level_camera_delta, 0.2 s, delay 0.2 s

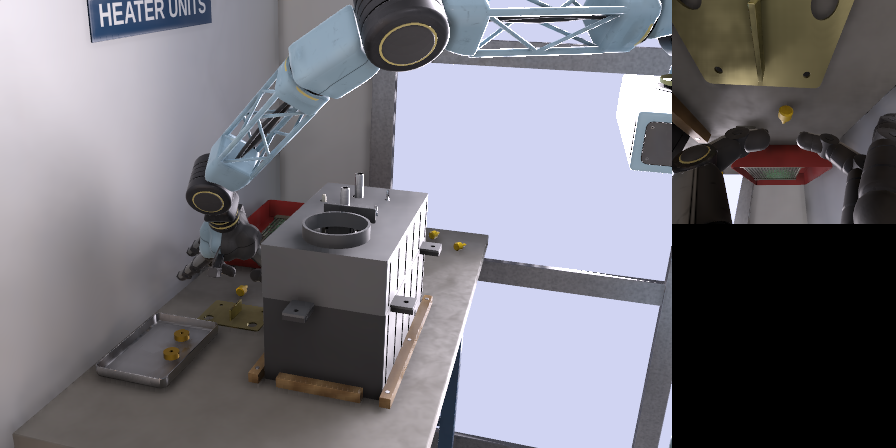R -180 609 1314, 11 86 50, -96 -4 27, 32, tips 0 -29 158, 30 122 159, 0 26 160, -30 125 157. Base. Camera 651, 1 35 94, 100 -2 0

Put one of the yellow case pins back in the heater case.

R499507499500503500499t500500499i500503497m500500500r500500501 B500500500
